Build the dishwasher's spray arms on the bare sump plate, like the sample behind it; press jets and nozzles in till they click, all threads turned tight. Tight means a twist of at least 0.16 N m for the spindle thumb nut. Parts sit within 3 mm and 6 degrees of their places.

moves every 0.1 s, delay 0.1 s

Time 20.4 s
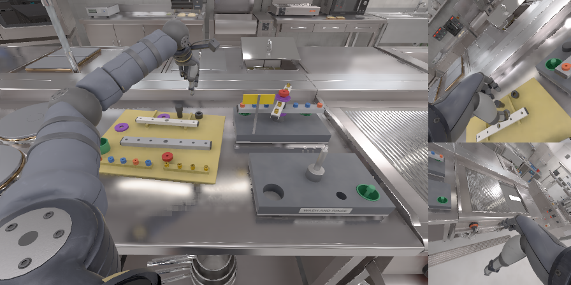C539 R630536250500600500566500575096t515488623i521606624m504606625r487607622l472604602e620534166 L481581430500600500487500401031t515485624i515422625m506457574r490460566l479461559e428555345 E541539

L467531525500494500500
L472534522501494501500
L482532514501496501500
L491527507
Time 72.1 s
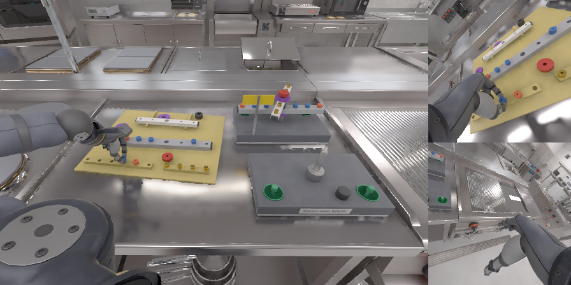C539 R630536250500600500566500575096t515488623i521606624m504606625r487607622l472604602e620533165 L429611372500600500498500400004t515468624i516442626m506456569r490460561l479461555e382541286 E541539

L537486520m500500497r500499497l500499498
L543491524e512513544
L544495525m500500497r500499498l500499498e516516547
L544498524e520516547
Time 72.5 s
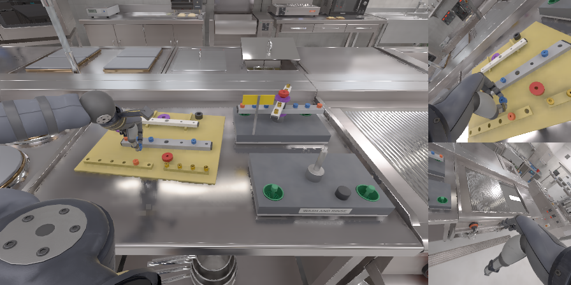C539 R630536250500600500566500575096t515488623i521606624m504606625r487607622l472604602e620533165 L443605379500600500498500400004t515468624i516442625m506456566r490459558l479460553e385544299 E541539

L544501523
L544504523m500499498r500499499l500499499
L541507522
L530512516
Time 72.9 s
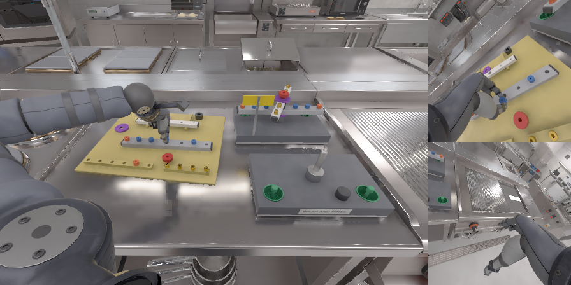C539 R629537250500600500566500575096t515488623i521606624m504606625r487607622l472604602e620534165 L463606390500600500498500400004t515468624i516442625m506456564r490458557l478459551e396551319 E541539

L517514509
L506509503
L501503500
hold
